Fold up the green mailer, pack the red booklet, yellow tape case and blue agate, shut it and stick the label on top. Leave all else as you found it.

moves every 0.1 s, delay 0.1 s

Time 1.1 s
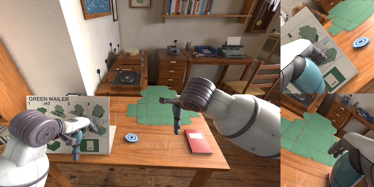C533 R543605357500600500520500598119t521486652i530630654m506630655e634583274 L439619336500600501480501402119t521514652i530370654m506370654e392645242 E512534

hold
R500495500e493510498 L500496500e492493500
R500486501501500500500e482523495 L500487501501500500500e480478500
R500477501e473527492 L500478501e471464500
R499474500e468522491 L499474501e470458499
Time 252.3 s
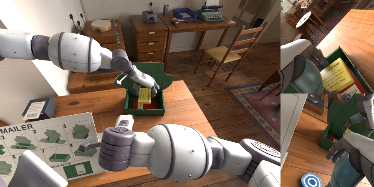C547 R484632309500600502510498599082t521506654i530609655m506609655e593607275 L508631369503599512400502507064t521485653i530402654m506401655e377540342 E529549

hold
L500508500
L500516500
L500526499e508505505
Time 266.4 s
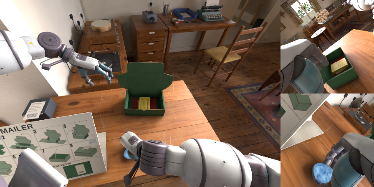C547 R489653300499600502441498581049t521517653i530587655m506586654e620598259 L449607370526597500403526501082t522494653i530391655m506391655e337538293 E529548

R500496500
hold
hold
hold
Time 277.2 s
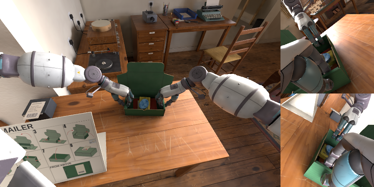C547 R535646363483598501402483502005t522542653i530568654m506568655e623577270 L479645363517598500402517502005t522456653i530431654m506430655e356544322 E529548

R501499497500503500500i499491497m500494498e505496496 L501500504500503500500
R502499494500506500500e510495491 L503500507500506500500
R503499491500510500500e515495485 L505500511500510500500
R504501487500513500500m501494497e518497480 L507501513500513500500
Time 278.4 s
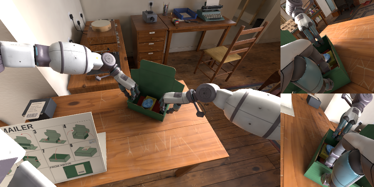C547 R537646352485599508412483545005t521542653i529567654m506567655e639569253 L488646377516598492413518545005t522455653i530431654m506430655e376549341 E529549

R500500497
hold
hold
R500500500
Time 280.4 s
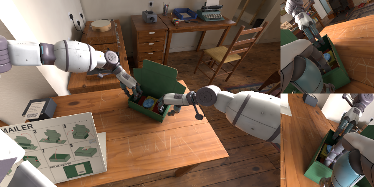C547 R537645351485599509414483548029t521533653i530582655m506583655e640568252 L489644378515598491414517548029t521467653i530417655m506417655e377548341 E529548

R500470499e506481500 L500470500
R502462499e507478499 L499461502
R504458497e508478495 L495457503
R512457494e511478489 L489456506
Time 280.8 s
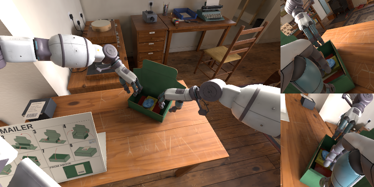C547 R537632350485598509414483548029t521533653i530582655m506583655e643560252 L488632378515598492414517548029t521467653i529417655m506417655e373543339 E529549

R518457491e513478483 L483458509
R520465489e513482481 L481465510
R517472490 L483472510
R511486494 L489485507
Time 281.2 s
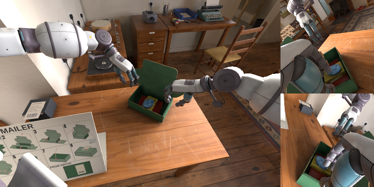C547 R544616347485598509414483548029t521533653i530582655m506583655e648553245 L482616382515598492414517548029t521467653i529417655m506417655e368540336 E529548

hold
L500500501
hold
hold
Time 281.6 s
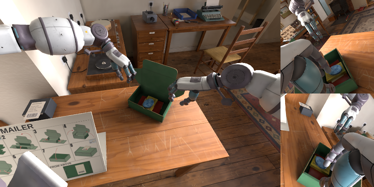C547 R546614346485598509414483548029t521533653i530582655m506583655e648552244 L480613383515598491414517548029t521467653i529417655m506417655e368539335 E529549

hold
hold
Re499511498 L500501500
R500500500e498524496
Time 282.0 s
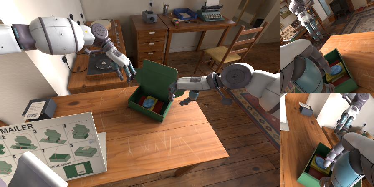C547 R546614346485598509414483548029t521533653i530582655m506583655e648553244 L480613383515598491414517548029t521467653i529417655m506417655e368539335 E529548

Re496532494
Re495533494
Re493533495
Re492534496
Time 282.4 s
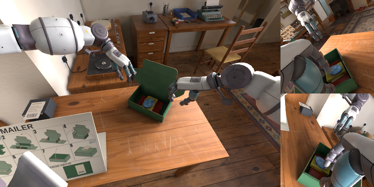C547 R546614346485598509414483548029t521533653i530582655m506583655e646566242 L480614383515598492414517548029t521467653i529417655m506417655e368539335 E529549

Re491533496
Re490532497
Re488533497
Re487533497
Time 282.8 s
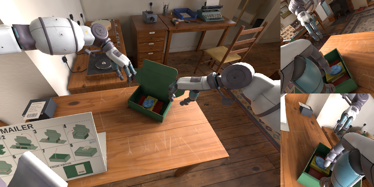C547 R546614346485598508414483548029t521533653i530582655m506583655e642579240 L480614383515598491414517548029t521467653i529417655m506417655e368539335 E529549

Re485533498
Re484533499
Re482533499
Re481532499
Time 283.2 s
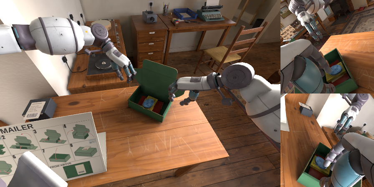C547 R546614345485598508414483548029t521533653i530582655m506583655e636592239 L480613383515598491414517548029t521467653i529417655m506417655e368539335 E529548

Re482527500
hold
hold
hold
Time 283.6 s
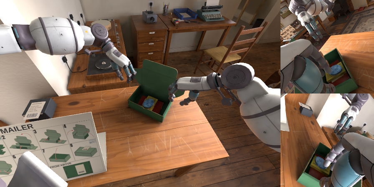C547 R546614346485598508414483548029t521533653i530582655m506583655e631599239 L480614383515598491414517548029t521467653i529417655m506417655e368539335 E529548

R500500500
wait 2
Lt500502501i500497501m500501499
Lt500512502i499484503m500513490
Lt500529502i496472502m501523471
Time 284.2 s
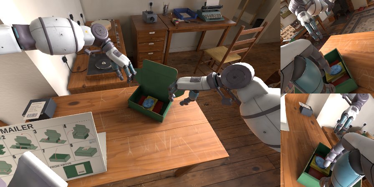C547 R546614346485598508414483548029t521533653i530582655m506583655e631599239 L480614383515598491414517548034t521471654i529411656m506422651e368539335 E529548

Lt500537499i493463498m502523455
Lt501529497m503514458
Lt500519496i496483496m501506474
hold
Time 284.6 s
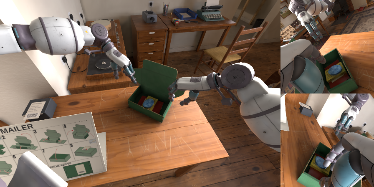C547 R546614346485598508414483548029t521533653i530582655m506583655e631599239 L480614383515598491414517548078t521509653i522374654m508446600e368539335 E529548

Lt500505499m500500494
Lm500499495
hold
hold
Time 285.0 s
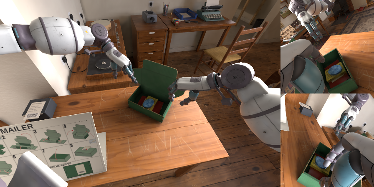C547 R546614346485598508414483548029t521533653i530582655m506583655e631599239 L480614383515598491414517548084t521514652i522372653m508446593e368539335 E529548

Rt500495502i500507502m500495497
Rt499481503i497522503m501480482
Rt500468502i494535501m502472460
Rt501465498i493533497m502481454
Rt501472496i495524495m501494466
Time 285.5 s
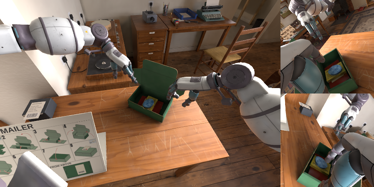C547 R546614346485598508414483548057t521507656i525613657m507557623e631599239 L480614383515598491414517548084t521514652i522372653m508446593e368539335 E529548

Rm501499483
Rt500493498m500498492
Rm500500494
hold
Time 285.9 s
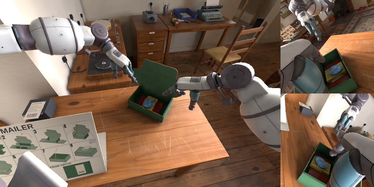C547 R546614346485598508414483548083t521487652i522628653m508553596e631599239 L480614383515598491414517548084t521514652i522372653m508446593e368539335 E529548

hold
Rm500500499
R501499500500502501500t500509502i500497501 L499499501499499499500t500497501i500503501
R503497499501504505500t500512501i500493501 L497497502497496497500t500494501i500507501
R506494497502507509500t500513501i500491501 L494494503493493494500t500491501i500510501
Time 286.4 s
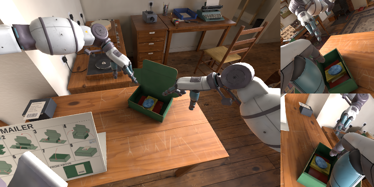C547 R546614346484598509415482549078t522491653i522626654m508555593e632600237 L480613383516598491414518547082t521512652i522374654m508446593e367539335 E529548

R509492494502510513500t500511500i500490500 L491492504490489491500t500490501i500510500
R512490494503514516500t500511500i500491500 L489489506488487489500t500490500i500509500
R513489493503516519500t500511500i500490500 L488488507486484487500t500490500i500509500
R513489494503517521500t500511500i500490500 L489488509485483486500t500489500i500510500
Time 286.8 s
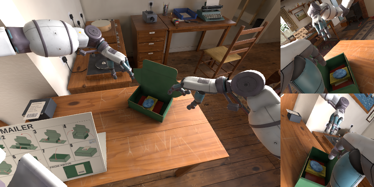C547 R549610344468593516428465561056t522507653i522612655m508554593e633606224 L477609385530593481411535530061t522499653i522388655m508446593e362541330 E529548

R513488498504517521500t500511500i500490500 L492489510484483486500t500489500i500510500
R514489505504517521500t500503500i500490500 L497488515484483486500t500489500i500510500
R514489515504517521500t500502500i500495500 L505489519484483485500t500490500i500504500
R514490527503517521500t500502500i500496500 L514490525485483486500t500497500i500503500
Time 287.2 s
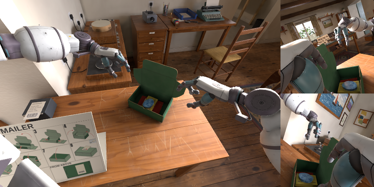C547 R554604345448580530457445572040t522516653i522599655m508554593e630613210 L476604389552580471416555499042t522485653i522401655m508446593e359543327 E529548

R513490539504517520500t500505500i500495500m500500499 L525491531485483486500t500498500e512507512
R510492546504516519500t500499500i500499500m501500500 L533492534486484487500i500503500
R506495547504514517500t500501500i500499500 L537495530488486488500t500492499i501510499m500500497
R497498540504509512500i500501500 L536499519492490491500t500499500i499500500m500500501
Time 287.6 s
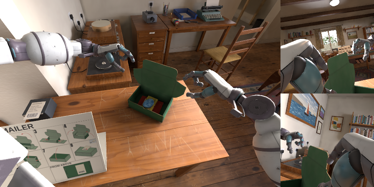C547 R558600360437563545489435575036t522518653i522596655m509554593e620622214 L486599401572563470431565470037t522482653i522404655m508446593e365547332 E529548

R485503530504504505500t500501500m499500500 L534504503498496494500i499497500m500500501
R475507521504500500500 L532508490503501496500
R471510517504498497500 L531510484505503498500t500501500
R476509513507495496500 L524508486507505497500
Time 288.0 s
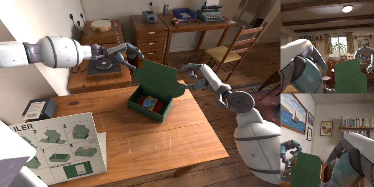C547 R552601372435556551497431572036t522519653i522596655m508554593e613627223 L500601402578556471437570466036t522481653i521403655m508446593e371551336 E529548

R486505508512491494500 L514504492511508494500
R496502503516489492500 L504502497515511490500
R499499500519487492500 L501500499517513488500e520511513
R497500497520486491500 L500501497518514488500
